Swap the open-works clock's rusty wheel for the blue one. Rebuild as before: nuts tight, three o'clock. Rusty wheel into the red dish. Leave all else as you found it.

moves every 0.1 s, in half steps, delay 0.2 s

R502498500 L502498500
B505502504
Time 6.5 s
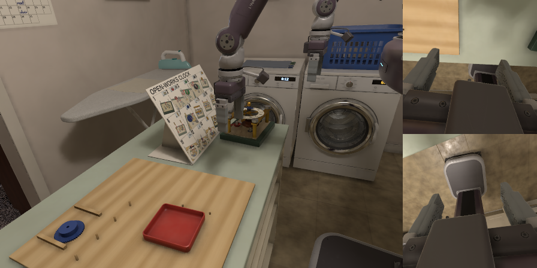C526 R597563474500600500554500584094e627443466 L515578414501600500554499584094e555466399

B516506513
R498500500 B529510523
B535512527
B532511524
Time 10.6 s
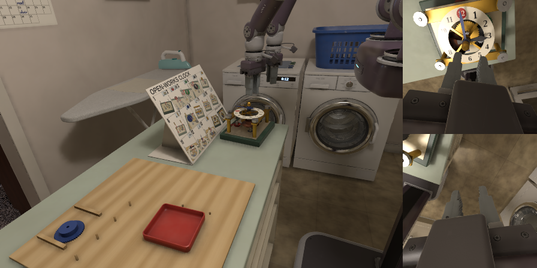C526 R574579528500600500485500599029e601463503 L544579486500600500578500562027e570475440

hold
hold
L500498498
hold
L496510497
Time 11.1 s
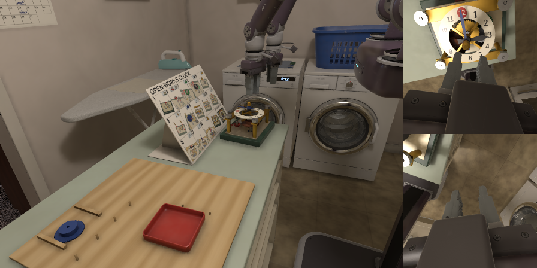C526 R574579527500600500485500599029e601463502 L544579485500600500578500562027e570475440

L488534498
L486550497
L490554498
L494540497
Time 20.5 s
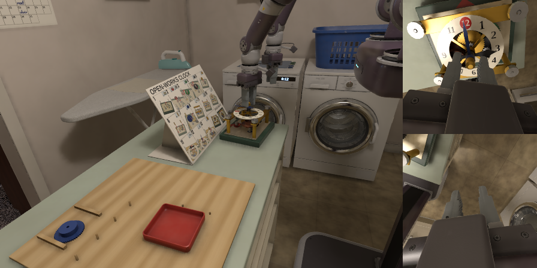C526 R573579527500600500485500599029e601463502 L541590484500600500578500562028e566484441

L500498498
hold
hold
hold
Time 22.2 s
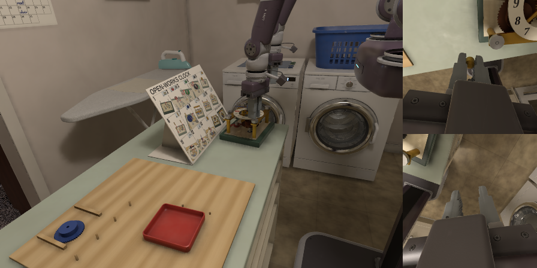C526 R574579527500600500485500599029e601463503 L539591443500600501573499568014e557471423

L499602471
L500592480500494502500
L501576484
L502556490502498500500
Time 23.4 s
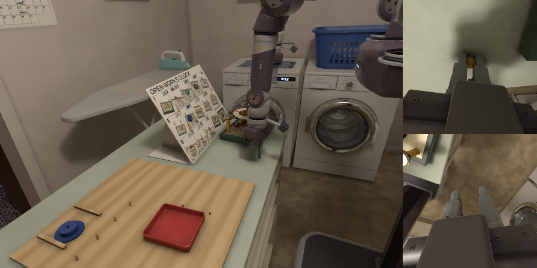C526 R574579527500600500485500599029e601463503 L538622433501600500569499573014e549496424

hold
L500498498
hold
hold
hold
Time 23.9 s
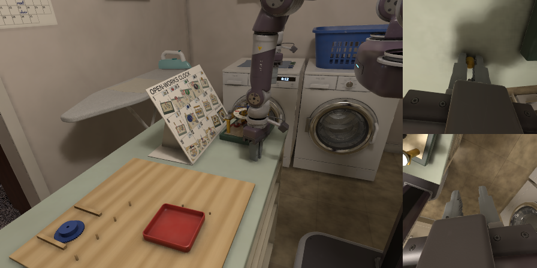C526 R573579527500600500485500599029e601463502 L538622433501600501569499573014e549496423

L502498498500500500513
hold
hold
hold
hold
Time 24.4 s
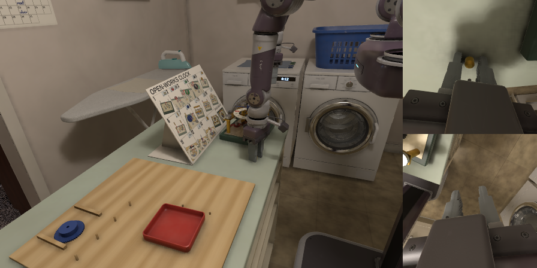C526 R573579527500600500485500599029e601463502 L538622433501600500569499573027e549496424

L500482500
L500454502500498500500
L500424508500496502500
L503404515500492500500
L503394527500490500500
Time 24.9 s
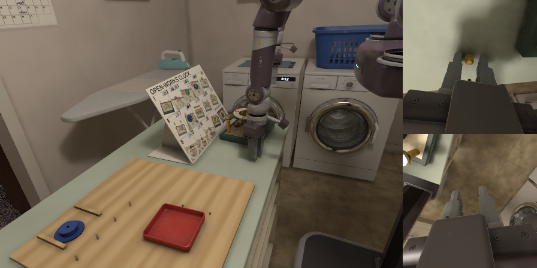C526 R573579527500600500485500599029e601463502 L538613434500600500568500574027e550488423

L503394537500490500500
L504412556498490498500
L507436579498488498500
L509460600500490498500
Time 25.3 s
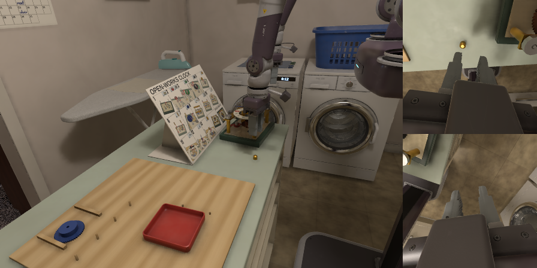C526 R574579527500600500485500599029e601463502 L539594441499600501563500578027e558470423

L510480608500492500500
L509490612500492500500
L509494612502492500500
L509494602502492498500
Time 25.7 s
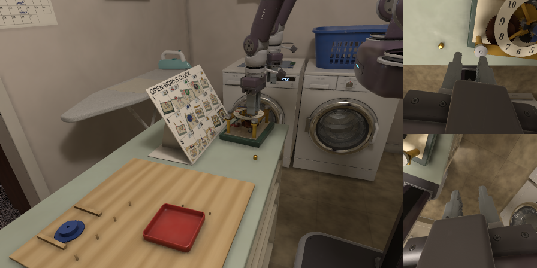C526 R573579527500600500485500599029e601463502 L540586462500600499557501582027e564472433

L508494583502494498500
L506496556502496500500
hold
L502500502
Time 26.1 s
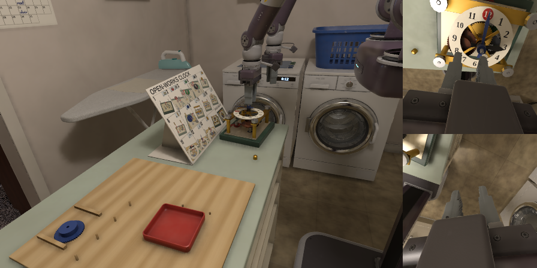C526 R574579527500600500485500599029e601463502 L542585482500600499553500585027e567480440

hold
hold
L498506498
L496520501
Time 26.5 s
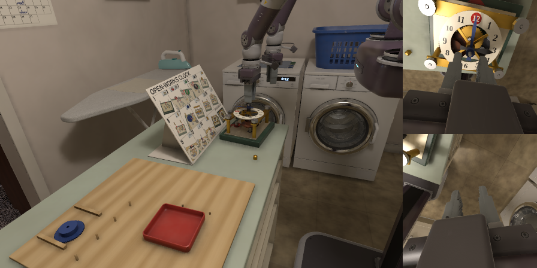C526 R574579527500600500485500599029e601463502 L542586484500600500552500585027e567480440

L496528501
L498530498
L500522498
hold
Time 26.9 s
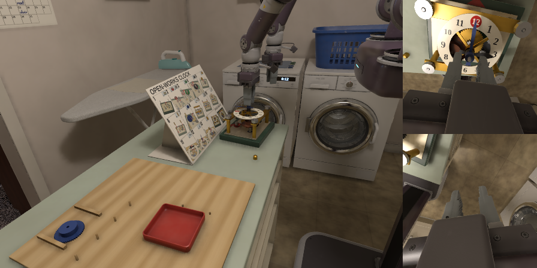C526 R574579527500600500485500599029e601463502 L541590484500600500552500585027e566485441

hold
L501498496502500500473
hold
hold
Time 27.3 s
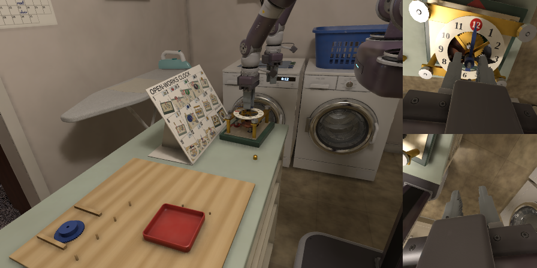C526 R574579527500600500485500599029e601463502 L541593484500600500552500585024e566486442

hold
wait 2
L500482498
L499466494
L492460478500504500500
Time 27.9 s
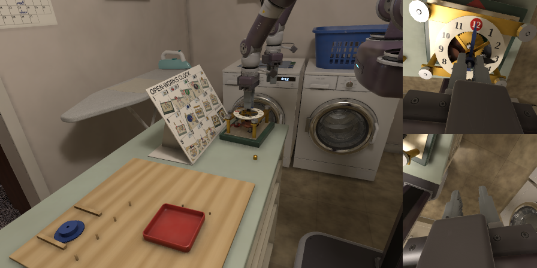C526 R573579527500600500485500599029e601463502 L541592484500600501552499585015e566485441

L480468453498510500500
L466482420498516502500
L458496402500522500500
L453502395498524500500
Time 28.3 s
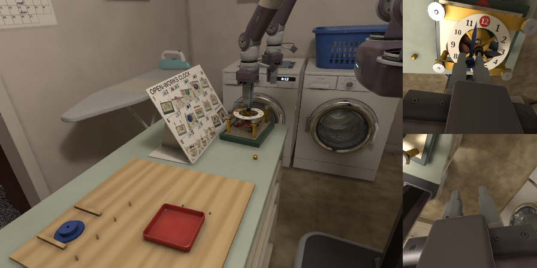C526 R574579527500600500485500599029e601463502 L537586476500600501558499582015e564477436

L453502395498524502500
L453502395498524502500
L453504395498526502500
L455512396498526500500
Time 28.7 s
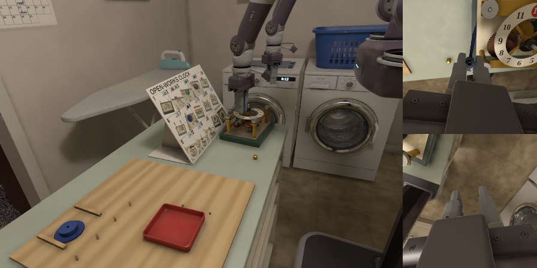C526 R573579527500600500485500599029e601463502 L527587454500600501571499570015e556472425

L458526402498528500500
L464550420500532502500
L473572440500536502500
L483594460500536502500
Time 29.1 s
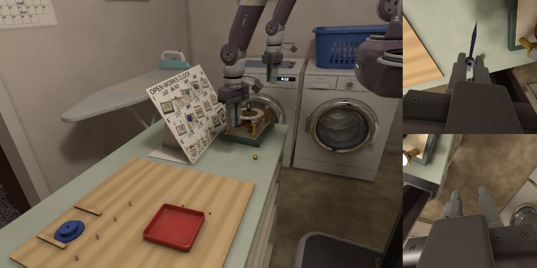C526 R573579527500600500485500599029e601463502 L518593434501600501585499553015e547475415

L489602473500536502500
L494594480500532502500
L495580485500526502500
L498558491500514502500
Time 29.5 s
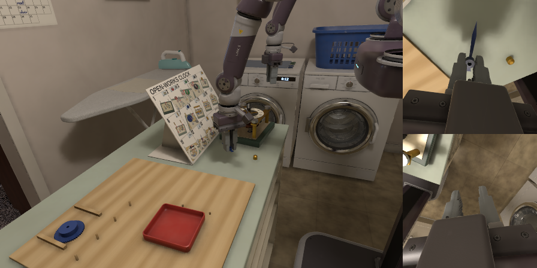C526 R573579527500600500485500599029e601463502 L515613428501600500595499530015e540492413

L501538496
L502518500
L500506500
hold
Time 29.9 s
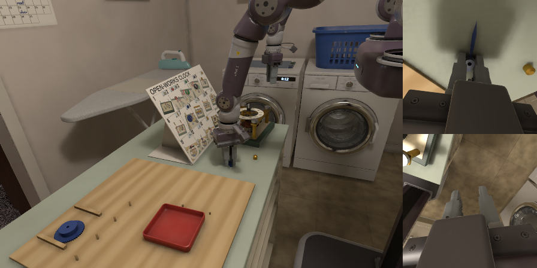C526 R574579527500600500485500599029e601463502 L514622427501600500597499524015e539501413

hold
L500500498
hold
hold
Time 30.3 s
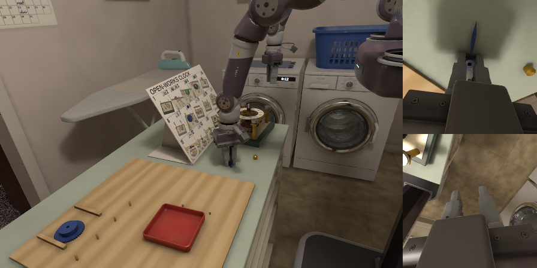C526 R574579527500600500485500599029e601463502 L514622427501600500597499524015e539501413

hold
L502498498
hold
hold
hold
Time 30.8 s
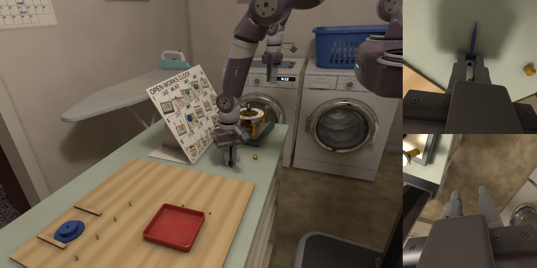C526 R573579527500600500485500599029e601463502 L514622427501600500597499524015e539501413

L500498500500500500512
hold
hold
hold
hold
